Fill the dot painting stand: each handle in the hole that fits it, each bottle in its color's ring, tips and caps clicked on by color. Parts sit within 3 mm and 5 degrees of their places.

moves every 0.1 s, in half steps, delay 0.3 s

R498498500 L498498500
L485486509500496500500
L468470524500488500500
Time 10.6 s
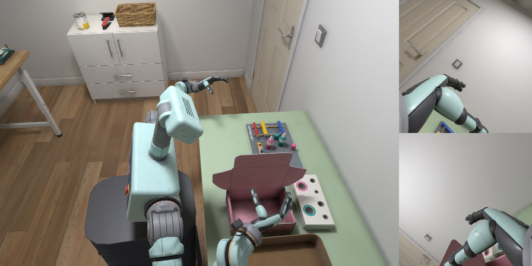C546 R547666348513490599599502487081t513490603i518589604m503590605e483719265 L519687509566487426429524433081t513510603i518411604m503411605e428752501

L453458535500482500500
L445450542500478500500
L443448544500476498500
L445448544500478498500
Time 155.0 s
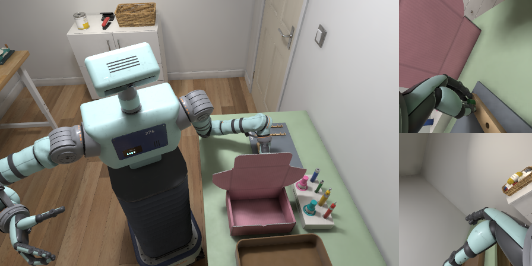C546 R420636308599490511511502401081t513490603i518589604m503590605e317673359 L572744433526597499505500600009t513472605i520450605m505451606e501727478

L500474502t501488497i499502499m500506498
L500472502t501485496i499503498m500507497
L500476502t501487496
L500486500i499505498
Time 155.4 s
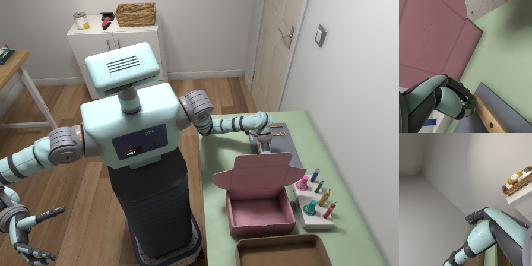C546 R420636308599490511511502401081t513490603i518589604m503590605e317673359 L572740433526597499505500600008t513472605i520451606m506451606e503726480

L500494500
hold
Lt501487496m499507497
hold
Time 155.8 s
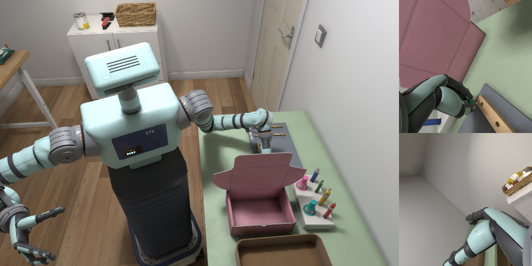C546 R420636308599490511511502401081t513490603i518589604m503590605e317673359 L572737433526597499505500600007t513470605i520451605m506451606e504724482

hold
Li499506498m499508496
L502498502
Lt501487495
Lt501486495
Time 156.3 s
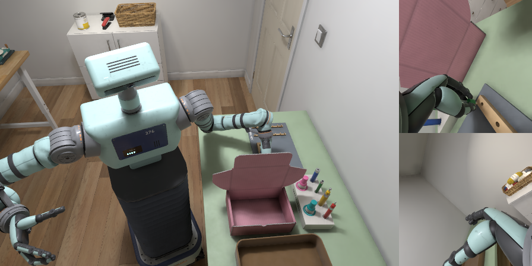C546 R420636308599490511511502401081t513490603i518589604m503590605e317673359 L572737433526597499505500600006t514470605i520451605m505451606e504724482

L500498500
hold
L506484502500498500500e512498501
L520460505e535484515
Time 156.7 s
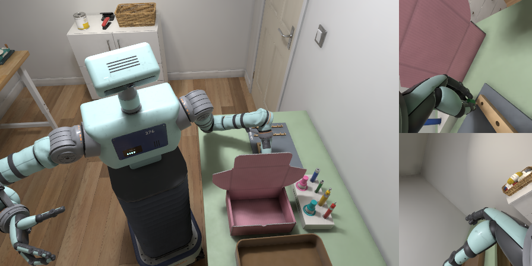C546 R420636308599490511511502401081t513490603i518589604m503590605e317673359 L572737433526597499505500600006t514470604i520451605m505452606e505724482

L530434506500498500500e556464532
L536412507500496500500e569446541
L534402496500492502500t499488496m500507497e578436536
L530402478498490502500t499487496i499507498e581434522
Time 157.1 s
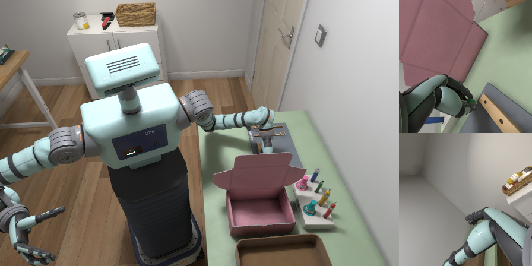C546 R419636308599490511511502401081t513490603i518589604m503590605e317673359 L575731433526597499504500600006t514470604i520451605m505452606e512720486

L533414456498490502500t500485494m500508496e584440504
L541434433500488502500e588450478
L554452424500486502500e587460458
L569464427498484500500t500486495i498507497e580466446
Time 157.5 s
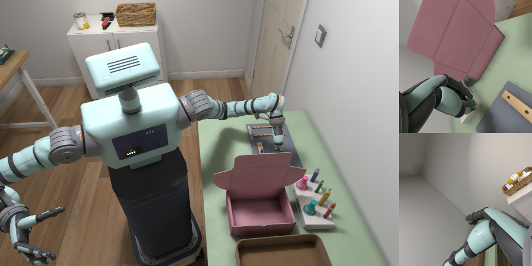C546 R420636308599490511511502401081t513490603i518589604m503590605e317673359 L582710430524597501497500600006t514470605i520451605m505452606e530706491

L579470430498486500500e575468439
L581470434498486500500e567466435
L579480436498486500500e557472432
L577492437498486500500e547480429
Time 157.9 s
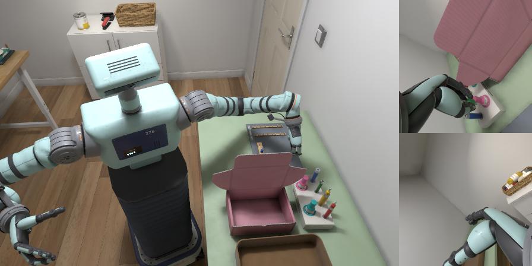C546 R420636308599490511511502401081t513490603i518589604m503590605e317673359 L593702416522597503488500599006t514470604i520451605m505451606e544699484

L566518447498486500500
L547550463498488498500
L526566480498490498500
L509564493498492498500
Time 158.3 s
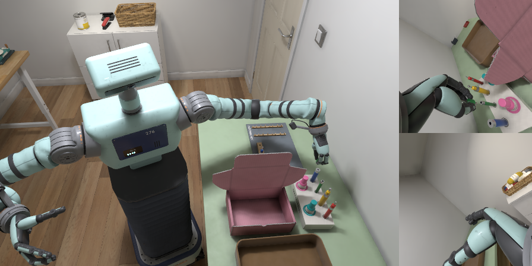C546 R420636308599490511511502401081t513490603i518589604m503590605e317673359 L611698402519598505478499598006t514470604i520451605m505452605e558691469

L500546500
L498522500
L498504500500500500500t499490497i499505499m500506498
hold
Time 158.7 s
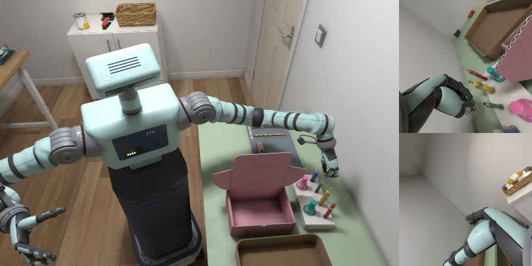C546 R420636308599490511511502401081t513490603i518589604m503590605e317673359 L618710396519598506470500595006t514470604i520451605m505452605e558697462

hold
Li499505498
hold
L498496502
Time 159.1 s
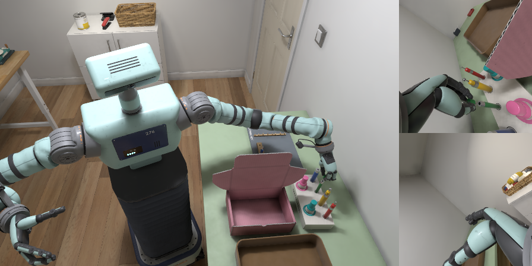C546 R420636308599490511511502401081t513490603i518589604m503590605e317673359 L618713396519598506470500595007t513470605i520451605m505451606e557699462

hold
L498496502
Lt500488496m500506497
hold
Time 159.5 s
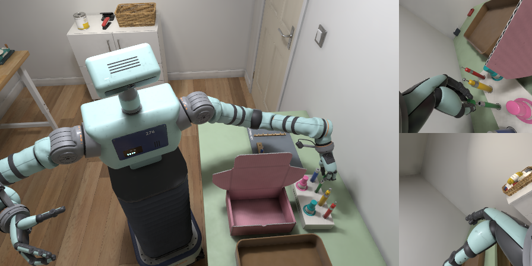C546 R420636308599490511511502401081t513490603i518589604m503590605e317673359 L618713396519598506470500595007t513471605i520451605m505452606e557699462

L498498502t500487496i499505498m500507497
L496502502496500498500
L496508500494500496500
L498508500i499506498
L498506502t500486495
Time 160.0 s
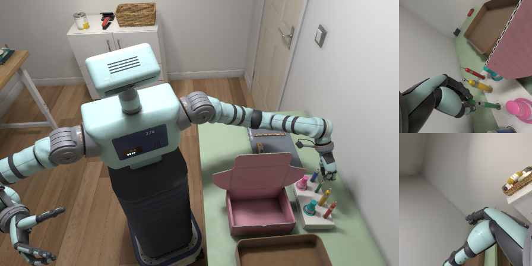C546 R420636308599490511511502401081t513490603i518589604m503590605e317673359 L618713396519598506470500595007t513471605i520451605m506451606e557699462

L498506502m499508496
L498504500
L498502500
Lt500485494i499507497
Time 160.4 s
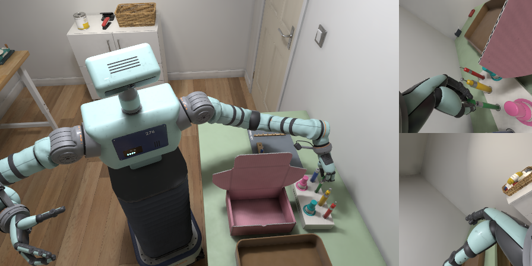C546 R420636308599490511511502401081t513490603i518589604m503590605e317673359 L618716396521598504470503595006t513470605i520451605m506451606e555701463

L500500502
hold
L500500502t501482493m499509495
L500504502504500502500t502479492i498508497m499511495
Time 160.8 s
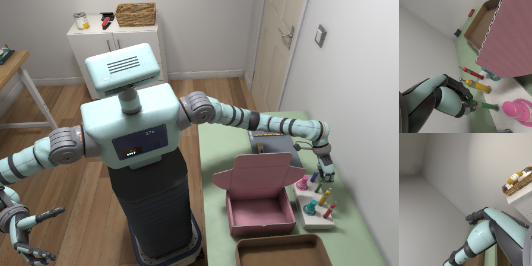C546 R420636308599490511511502401081t513490603i518589604m503590605e317673359 L617716396521598504470503595006t513470605i520452605m506452606e555702463

L500510502506500504500
L500514500i497509497m499511495e499506490
L500516502
L500518504
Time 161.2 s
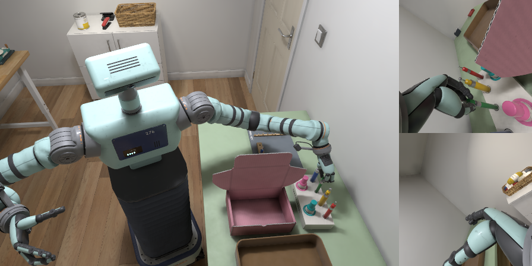C546 R420636308599490511511502401081t513490603i518589604m503590605e317673359 L618717396520598505470502595005t513470604i521452604m505452605e555701462

L502520504
L504516502
hold
L502506504
